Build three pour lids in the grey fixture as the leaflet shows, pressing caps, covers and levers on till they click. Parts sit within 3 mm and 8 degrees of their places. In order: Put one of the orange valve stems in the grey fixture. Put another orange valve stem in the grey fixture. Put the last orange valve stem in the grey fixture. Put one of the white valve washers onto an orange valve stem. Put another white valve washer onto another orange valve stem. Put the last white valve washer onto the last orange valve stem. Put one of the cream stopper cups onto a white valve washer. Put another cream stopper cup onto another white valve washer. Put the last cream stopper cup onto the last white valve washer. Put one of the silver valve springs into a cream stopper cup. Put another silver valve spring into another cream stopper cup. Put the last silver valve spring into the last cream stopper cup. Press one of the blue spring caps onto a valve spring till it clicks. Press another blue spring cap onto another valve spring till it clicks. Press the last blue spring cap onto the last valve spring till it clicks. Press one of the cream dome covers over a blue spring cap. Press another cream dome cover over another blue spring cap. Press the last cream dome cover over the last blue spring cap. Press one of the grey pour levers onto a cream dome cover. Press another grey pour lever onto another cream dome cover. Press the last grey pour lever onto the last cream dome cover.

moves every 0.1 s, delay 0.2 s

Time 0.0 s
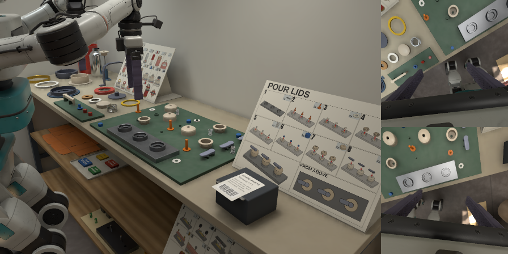C523 R457572495500600500528500404128e432523427 L393567573500600500529500404128e352513634

hold
B500500498
B500500491
B500500482
B500500473
R500500499 B500500465
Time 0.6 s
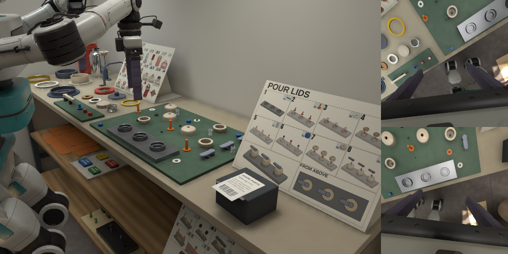C523 R456572493500600500527500404128e431523425 L394567572500600500527500404128e354513634

B500500457
R500500499 L501500499 B500500449
B500500443
B500500437
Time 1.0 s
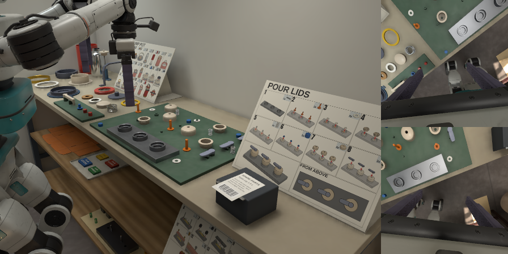C523 R455572480500600500517500401128e422523415 L400567565500600500518500402128e367513631

B500500431
B500500427
R500500499 B500500424
B500500421
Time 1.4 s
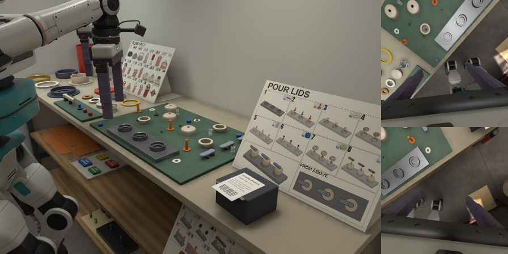C523 R446572454500600500495500400128e403523399 L412567548500600500496500400128e391513621

B500500419
B500500419
B500500419
B500500420
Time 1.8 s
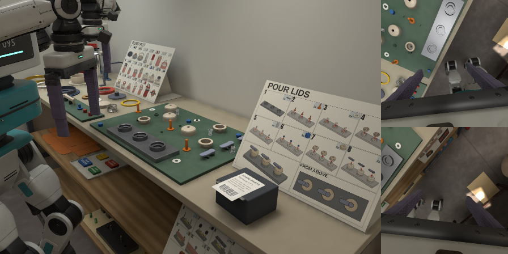C523 R431572427500600500471500404128e376523385 L420567527500600500472500404128e417513604

B500500423
B500500427
B500500431
B500500436
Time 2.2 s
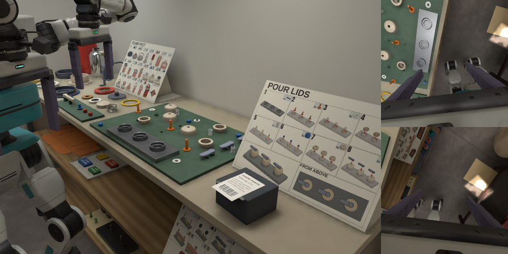C523 R409572405500600500449500414128e346523377 L423567505500600500450500414128e438513580

B500500441
R500500501 B500500448
B500500456
B500500464
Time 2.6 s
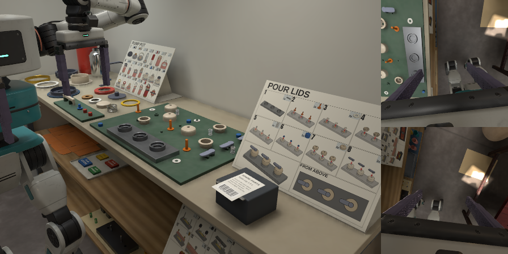C523 R389572392500600500434500425128e320523376 L421567487500600500434500425128e451513557

L500500501 B500500472
R501500500 B500500480
B500500489
R501500501 B503500496
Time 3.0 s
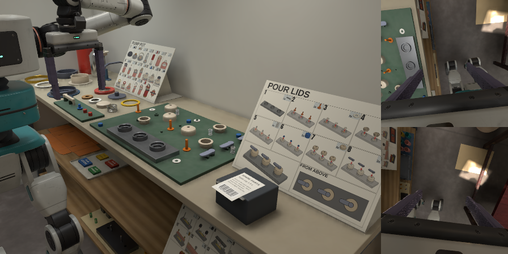C523 R377572386500600500426500432128e305523378 L419567478500600500427500432128e456513542

B511500500
L501500500 B524500501
B537500500
B548500500
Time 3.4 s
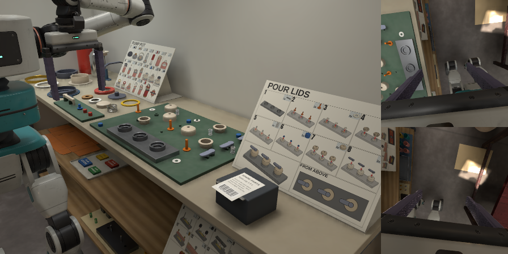C523 R378572384500600500426500433128e305523378 L421567475500600500426500433128e458513539

B556500500
B561500500
B561500500
B559500500
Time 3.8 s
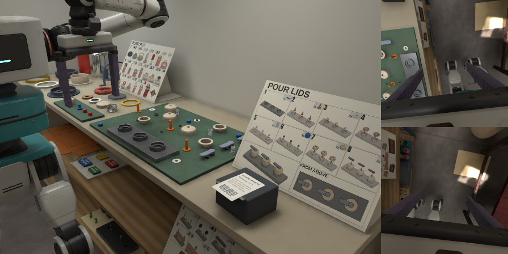C523 R392572368500600500426500433128e318523363 L436567459500600500426500433128e471513524

B554500500
B546500500
B535500500
B523500500
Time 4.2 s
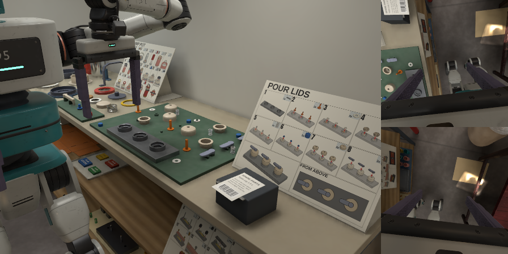C523 R410572349500600500426500433128e335523344 L453567439500600500426500433128e489513505

B510500501
B501500503
B499500509
B501500516
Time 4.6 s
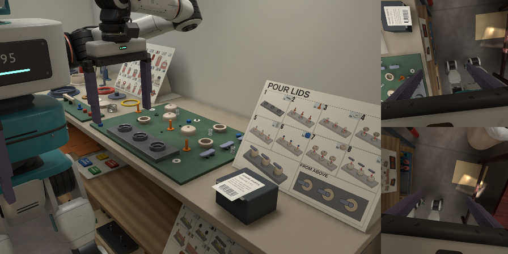C523 R416572342500600500426500433128e343523335 L459567433500600500426500433128e496513497

B502500523
B503500529
L500500501 B504500536
R501500500 B505500542
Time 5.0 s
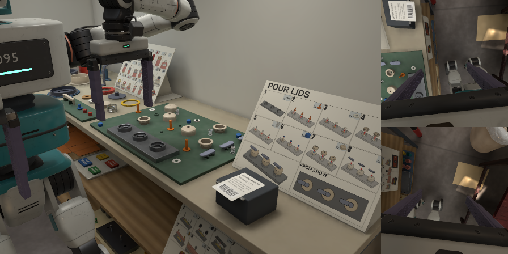C523 R422572345500600500430500429128e349523334 L460567438500600500430500429128e494513502

B505500548
B505500554
B505501559
L500500501 B505501563
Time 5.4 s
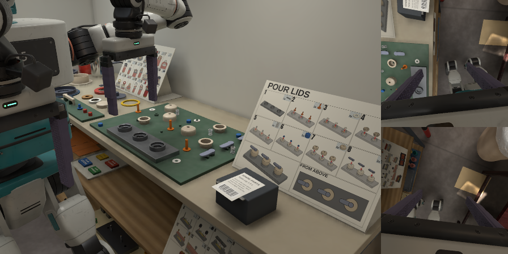C523 R439572352500600500440500420128e366523332 L464567449500600500440500420128e490513517

R501500501 B506500567
B507500572
B507500575
B507501578
